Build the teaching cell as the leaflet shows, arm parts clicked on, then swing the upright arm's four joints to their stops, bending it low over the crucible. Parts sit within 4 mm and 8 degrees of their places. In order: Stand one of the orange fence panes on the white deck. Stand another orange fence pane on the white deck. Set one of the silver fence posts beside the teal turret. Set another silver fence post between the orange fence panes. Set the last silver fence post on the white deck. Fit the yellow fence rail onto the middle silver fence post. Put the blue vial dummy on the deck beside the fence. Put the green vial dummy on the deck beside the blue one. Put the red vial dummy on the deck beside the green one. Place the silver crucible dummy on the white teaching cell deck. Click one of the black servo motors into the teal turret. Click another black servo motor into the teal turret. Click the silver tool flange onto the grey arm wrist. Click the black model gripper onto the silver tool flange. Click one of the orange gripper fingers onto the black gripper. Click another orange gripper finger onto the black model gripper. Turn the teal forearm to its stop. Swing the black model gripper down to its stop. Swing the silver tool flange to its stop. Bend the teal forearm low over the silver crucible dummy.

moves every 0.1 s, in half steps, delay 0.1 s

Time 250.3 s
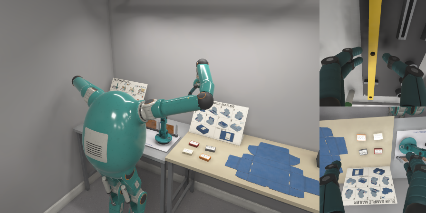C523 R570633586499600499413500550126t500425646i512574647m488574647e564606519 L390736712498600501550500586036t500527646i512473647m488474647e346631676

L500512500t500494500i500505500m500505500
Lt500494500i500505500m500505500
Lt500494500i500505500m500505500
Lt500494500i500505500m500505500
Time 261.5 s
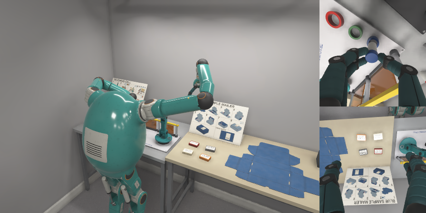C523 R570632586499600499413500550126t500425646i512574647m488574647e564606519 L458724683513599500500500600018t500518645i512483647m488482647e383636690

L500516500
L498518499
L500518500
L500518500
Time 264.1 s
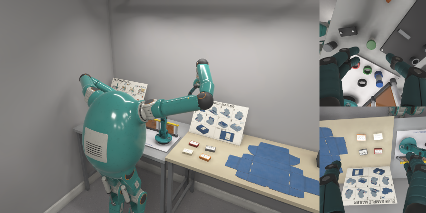C523 R570633586499600499413500550126t500425646i512574647m488574647e564606519 L422720673499600501500499600053t500536646i512465647m488465647e357628683

L498518499
L500506500
hold
hold
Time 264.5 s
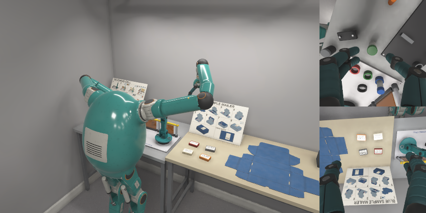C523 R570632586499600499413500550126t500425646i512574647m488574647e564606519 L422723673498600501500499600053t500536646i512465647m488465647e358630683

hold
L500482500
L500464500
L500452500e491468493
L500448500e492466491
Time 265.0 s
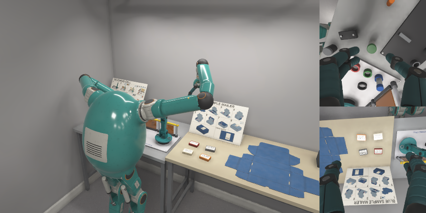C523 R570632586499600499413500550126t500425646i512574647m488574647e564606519 L422718673499600502500498600053t500536646i512465647m488465647e356626682

L498446499e489468489
L498446499
L500456500
L500464500
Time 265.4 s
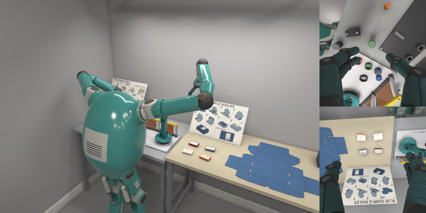C523 R570632586499600499413500550126t500425646i512574647m488574647e564606519 L422706673499600502500498600053t500536646i512465647m488465647e354619679

L500472500
L500478500
L500488500
hold
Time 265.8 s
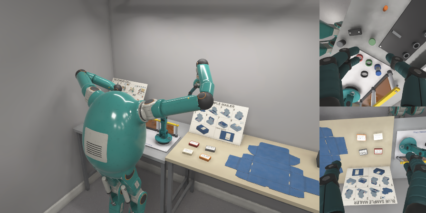C523 R570633586499600499413500550126t500425646i512574647m488574647e564606519 L422701673499600501500499600053t500536646i512465647m488465647e353618678

hold
L500520500
L500542500
L502560501
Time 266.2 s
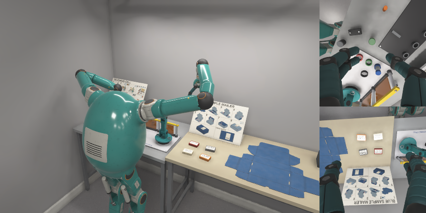C523 R570632586499600499413500550126t500425646i512574647m488574647e564606519 L422704673499600501500499600053t500536646i512465647m488465647e353620679

L502566501
L500564500e516528512
L500554500
L500544500
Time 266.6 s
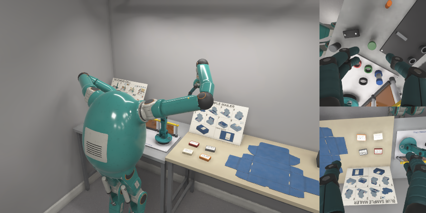C523 R570632586499600499413500550126t500425646i512574647m488574647e564606519 L422716673498600501500499600053t500536646i512465647m488465647e356625682

L500536500
L500520500
hold
hold
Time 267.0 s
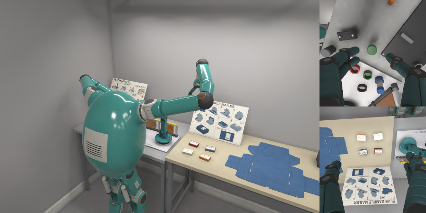C523 R570633586499600499413500550126t500425646i512574647m488574647e564606519 L421723673498600501500499600053t500536646i512465647m488465647e358629683

hold
L502512501t500495500i500505500m500506500
L504524501498500499500
L503532500t500495500i500506500
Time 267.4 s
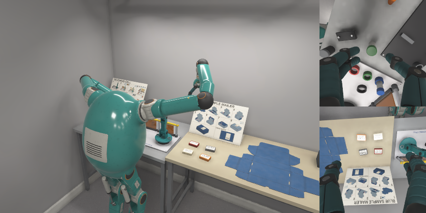C523 R570633586499600499413500550126t500425646i512574647m488574647e564606519 L422726673499600501500499600047t500533646i512468647m488469647e359631683

L500534500t500495500i500506500m500506500
L500530500t500494500i500506500m500506500
L500522500t500494500i500506500m500506500
L500510500501500498500t500494500i500506500m500506500
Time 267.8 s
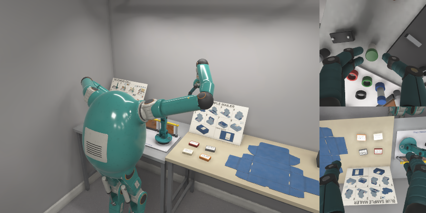C523 R570633586499600499413500550126t500425646i512574647m488574647e564606519 L422732673499600501500499600034t500526646i512475647m488475647e360635684

Lt500494500i500506500m500506500
Lt500494500i500506500m500506500
Lt500494500i500506500m500506500
Lt500494500i500506500m500506500
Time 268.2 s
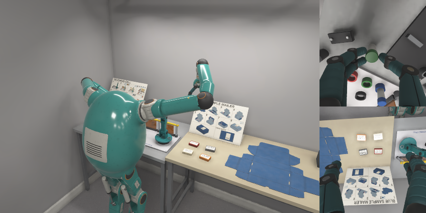C523 R570632586499600499413500550126t500425646i512574647m488574647e564606519 L422732673499600501500499600022t500520646i512481647m488481647e360635684

Lt500500499i500503499m500502499
L500498500t500495498i500504498m500504498
L503482500t500491496i500507497m500507497
L508464499t500487495i500508497m500509497
L525456497e517474508
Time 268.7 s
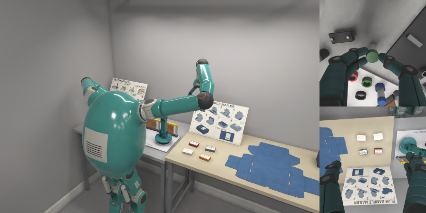C523 R570633586499600499413500550126t500425646i512574647m488574647e564606519 L422731673499600501500499600019t500519646i512483647m488483647e359634684

L546456496499500502500t500489496
L571462494
L586466493
L586476491
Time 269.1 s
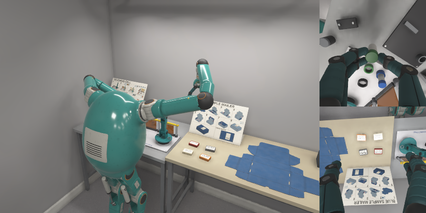C523 R570632586499600499413500550126t500425646i512574647m488574647e564606519 L434721672499600501500499600018t500518645i512483647m488483647e371631688

L580486491497500500500
L563500493
L546512496e549508505
L525522497
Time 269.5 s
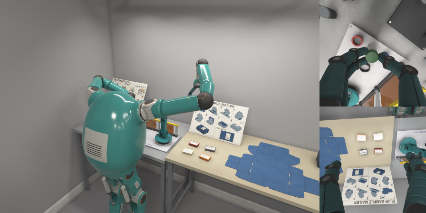C523 R570633586499600499413500550126t500425646i512574647m488574647e564606519 L448719671498600500500500600018t500518645i512483647m488483647e383633690

L511526499
L503518500
hold
L499500502
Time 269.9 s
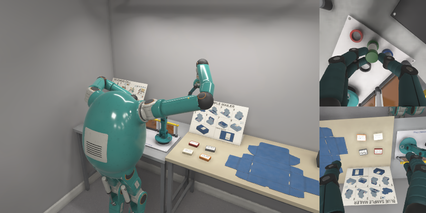C523 R570633586499600499413500550126t500425646i512574647m488574647e564606519 L452723671499600499500501600018t500518645i512483647m488483647e387635691

hold
L500502500
L502504501
L503510500
L501514498
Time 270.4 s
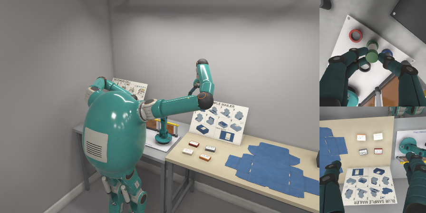C523 R570633586499600499413500550126t500425646i512574647m488574647e564606519 L452724671499600500500500600018t500518645i512483647m488483647e387636691

L500516500
L500518500
L500518500
L500518500
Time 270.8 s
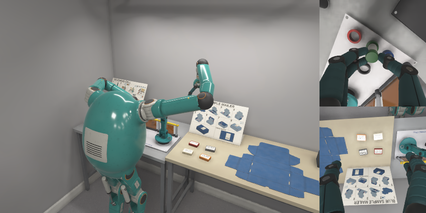C523 R570632586499600499413500550126t500425646i512574647m488574647e564606519 L452728671499600500500500600018t500518645i512483647m488483647e388638691

L500516500
hold
hold
L500504500
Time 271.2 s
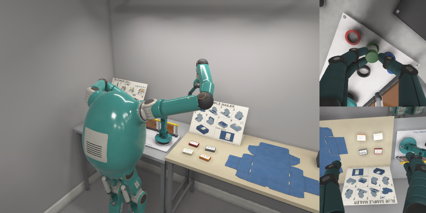C523 R570633586499600499413500550126t500425646i512574647m488574647e564606519 L452730671499600500500500600018t500518645i512483646m488483647e389640690

hold
Lt500492498i500506498m500507498
L500502500t500497499i500502499m500502499
L500500500t500501500i500499500m500499500
L500498500t500502500i500498500m500498500
L500494500t500503500i500497500m500497500
L500478500t500504500i500496500m500496500
L500460500t500512500i500488500m500488500
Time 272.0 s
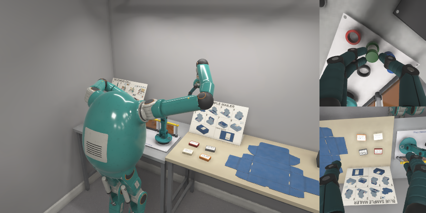C523 R570633586499600499413500550126t500425646i512574647m488574647e564606519 L452728671499600500500500600025t500522645i512480647m488480647e388639691

L500452500t500514500i500485500m500485500
L500458500m500488500
L500474500
hold
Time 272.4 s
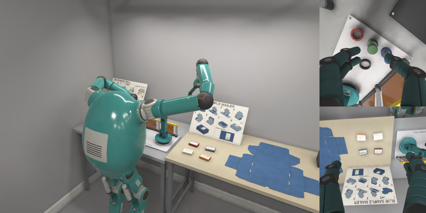C523 R570632586499600499413500550126t500425646i512574647m488574647e564606519 L452720671499600500500500600051t500535645i512467647m488466647e387634691

hold
hold
B500500499
B499504492
B498511479
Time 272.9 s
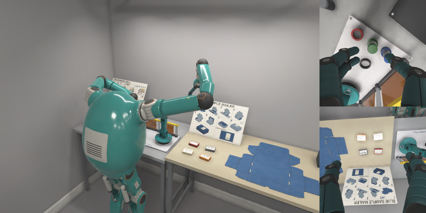C523 R570633586499600499414500550126t500425646i512574647m488574647e564606519 L453719671499600500500500600054t500536645i512465647m488465647e387634691

B497519464
B496526452
B495530443
B495532439
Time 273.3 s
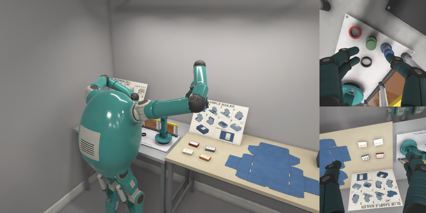C523 R562633574499600500420500560126t500425646i512574647m488574647e551606510 L456719672499600500512500599054t500536645i512465647m488465647e392634698

B495532439
B496529444
B496525453
B497518465
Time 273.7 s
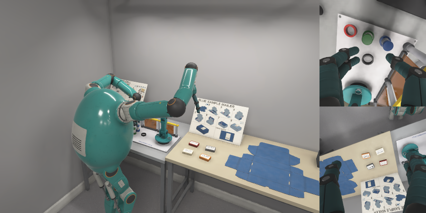C523 R547632556499600500433500574126t500425646i512574647m488574647e520606494 L460719673499600500530500595054t500536645i512465647m488465647e404634712

B498511479
hold
hold
hold
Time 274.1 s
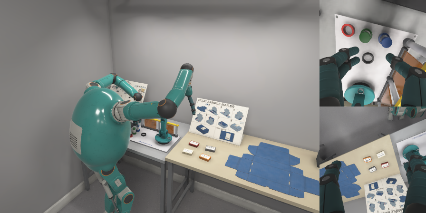C523 R544633553499600500436500576126t500425646i512574647m488574647e515606492 L462719673499600500534500594054t500536645i512465647m488465647e407634714

hold
hold
L505486514498496499500
L512472527500492497500
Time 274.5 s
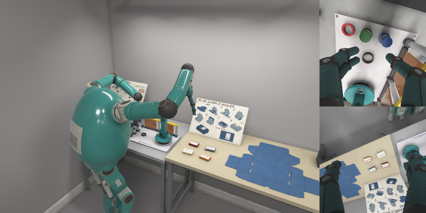C523 R544632553499600500436500576126t500425646i512574647m488574647e515606492 L462718674499600500533501594054t500536645i512465647m488465647e406633714

L519460538500488497500
L521458544500486497500
L527456559499482494500
L535460575501480493500
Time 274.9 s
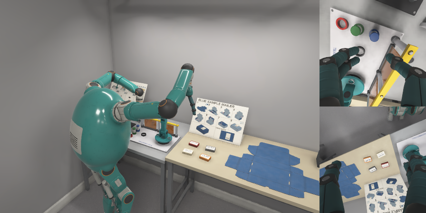C523 R544632553499600500436500576126t500425646i512574647m488574647e515606492 L467709684502600499522500597054t500536645i512465647m488465647e402628715

L542472586501478493500
L546488591499478494500
L545502593499478494500e508504499
L545510593501478493500
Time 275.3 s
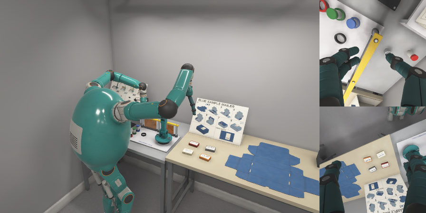C523 R544633553499600500436500576126t500425646i512574647m488574647e515606492 L475706701506600500508500600054t500536645i512465647m488465647e400628715

L545516593503478492500
L543522591503478492500
L544526590502478494500
L544530587502478494500
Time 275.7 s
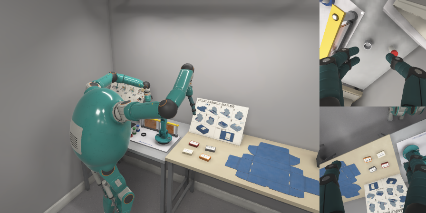C523 R544632553499600500436500576126t500425646i512574647m488574647e515606492 L485710724511599502490499599054t500536645i512465647m488465647e407633714

L538532578503480492500
L533534566503484492500
L525534550504486495500
L517536531502490497500
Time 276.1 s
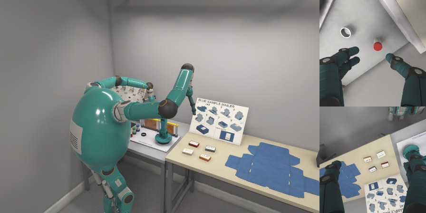C523 R544632553499600500436500576126t500425646i512574647m488574647e515606492 L492717738514599505477498597054t500536645i512465647m488465647e416640710

L511534516501494498500
L505530506
L500518503
hold
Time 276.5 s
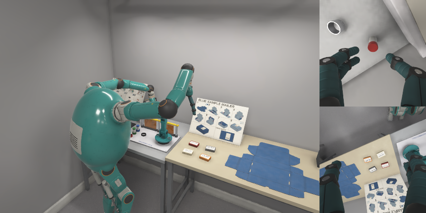C523 R544633553499600500436500576126t500425646i512574647m488574647e515606492 L493723741515599506474498597054t500536645i512465647m488465647e419644709

L500500500
hold
L500504500t500496500i500504500m500505500
L500512503501498498500t500495500i500505500
L501524506i500505500m500505500
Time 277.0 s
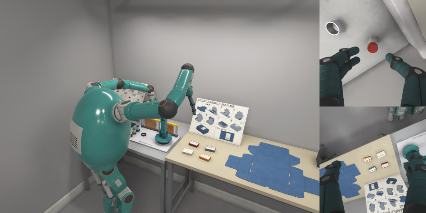C523 R544633553499600500436500576126t500425646i512574647m488574647e515606492 L493724741515599507474497597048t500533645i512467647m488468647e419645709

L499534504t500495500i500505500m500506500
L500538500t500495500i500505500m500506500
L500530500t500495500i500505500m500506500
L500520500t500495500i500505500m500506500
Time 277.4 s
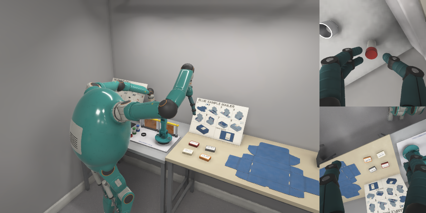C523 R544633553499600500436500576126t500425646i512574647m488574647e515606492 L493731741515599507474497596037t500527645i512473647m488474647e420649707

L500512500t500495500i500505500m500506500
Lt500495500i500505500m500506500
Lt500495500i500505500m500506500
Lt500495500i500505500m500506500
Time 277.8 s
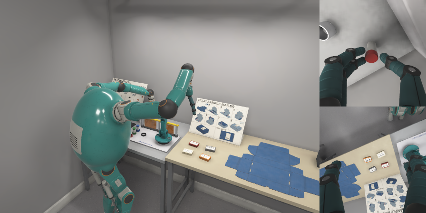C523 R544632553499600500436500576126t500425646i512574647m488574647e515606492 L493733741515599507474497596025t500522645i512478647m488481647e421650707

Lt500495500i500505500m500506500
Lt500501500i500505500m500501499
L500496500t500499500i500501500m500502499
L498480499500504500500t500495498i500503499m500505498
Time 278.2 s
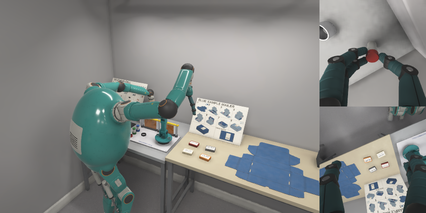C523 R544633553499600500436500576126t500425646i512574647m488574647e515606492 L493732741515599507474497596021t500521646i512482647m488483647e421650707

L496462495500508500500t500489497i500505498m500507498
L489448481500514500500t500491497
L480444467500522500500m500507498
L470438451500528500500
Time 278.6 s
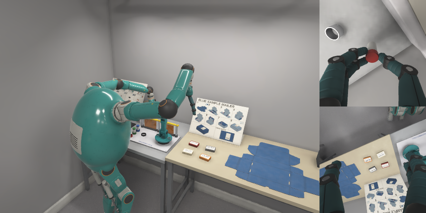C523 R544632553499600500436500576126t500425646i512574647m488574647e515606492 L491722738516599506484497599019t500519645i512482647m488484647e414643711

L461438437497532500500t500491497i500506498m500508498
L455436427497534500500t500490496i500507497m500509497
L454438426497534500500t500489496i500508497e441450515
L454438426499534502500m500509497
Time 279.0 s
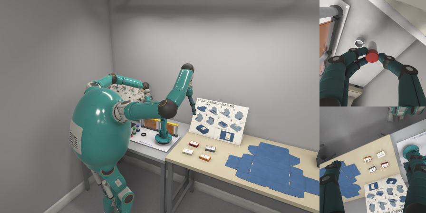C523 R544633553499600500436500576126t500425646i512574647m488574647e515606492 L483711725517599502505498600018t500518645i512482646m488484647e404635715

L453440423499536502500
L454444422497536500500
L453452420497536500500
L451470416499534502500
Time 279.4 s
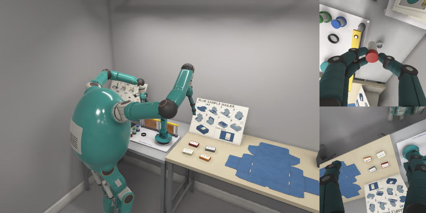C523 R544633553499600500436500576126t500425646i512574647m488574647e515606492 L472697706517599496534498594018t500518645i512482646m488484647e390625716

L448492414499534502500
L448514414499534502500e477494500
L448530414499534502500e487502500
L451540416499534502500e493512502
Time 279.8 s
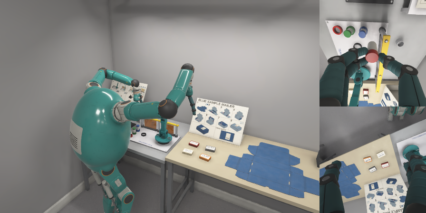C523 R544632553499600500436500576126t500425646i512574647m488574647e515606492 L461699687514599492556498583018t500518645i512482646m488484647e385623716

L451544416497534500500e500520503
L452544418497536500500e509522502
L453544420499534502500
L460544428499530502500
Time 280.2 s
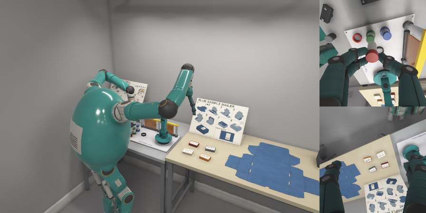C523 R544633553499600500436500576126t500425646i512574647m488574647e515606492 L452707671511599488574500568018t500518645i512482646m488484647e386627717

L465546440499528502500
L477546462499522502500
L489544479500516500500
L496540492498510499500
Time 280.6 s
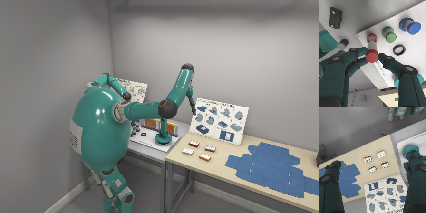C523 R544633553499600500436500576126t500425646i512574647m488574647e515606492 L446718659508599486586501552018t500518645i512482646m488484647e391636717

L501532498
L500518500
hold
hold
